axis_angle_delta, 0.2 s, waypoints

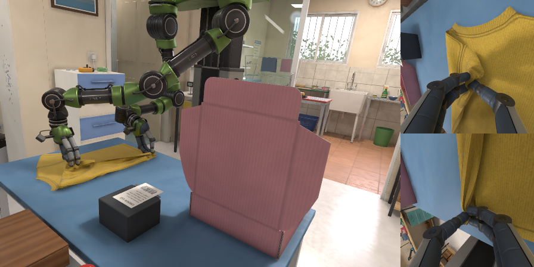R 281 6 781, -11 60 -79, 14 -78 -61, 0, tips 0 -5 145, 12 8 145, -12 8 146. L 600 -12 794, -11 61 -79, 7 -79 -61, 0, tips 0 9 144, 12 -3 146, -12 -2 147. Base. Camera 880 909 1188, -68 -68 -28, -72 69 8

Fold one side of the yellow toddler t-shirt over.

right position: 0.1 -0.1 -0.2; rotation: 0.99 0.15 0.04 1.7; thumb: 0.0 2.9 -2.0; index: 0.0 -2.3 -1.2; middle: 0.0 -2.3 -1.3
left position: 0.2 -0.8 -0.9; rotation: 0.74 0.39 -0.55 1.5; thumb: 0.0 -2.9 -1.8; index: 0.0 2.2 -1.3; middle: 0.0 2.6 -1.6
base: 0.0 0.0 0.0
